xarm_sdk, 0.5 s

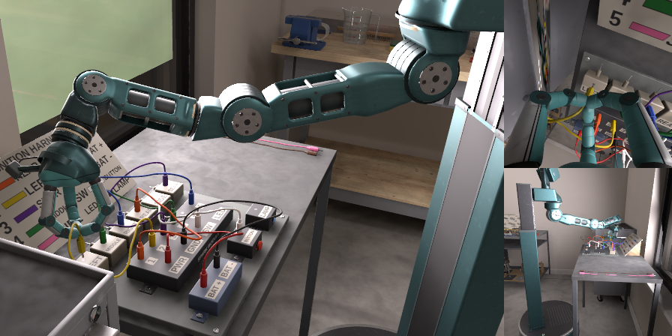R 690 167 891, -11 29 -95, -61 -77 -17, 0, tips 0 -10 138, 4 2 137, -9 5 137. Base. Camera 494 888 1397, -11 -88 -46, -99 9 6
arm.set_servo_cartesian([690.3, 167.4, 891.1, -170.0, 15.5, -35.7])
arm.set_gripper_position(0)
arm.move_thumb(0.0, -10.2, 137.7)
arm.move_index(3.6, 2.1, 136.7)
arm.move_middle(-9.3, 5.4, 137.2)
base.move(0.0, 0.0, 0.0)

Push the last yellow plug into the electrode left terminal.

arm.set_servo_cartesian([689.2, 167.5, 881.9, -169.4, 16.3, -35.6])
arm.move_thumb(0.0, -0.1, 129.7)
arm.move_index(-8.3, -4.9, 126.7)
arm.move_middle(2.7, -1.7, 127.2)
base.move(0.2, 0.0, 0.0)
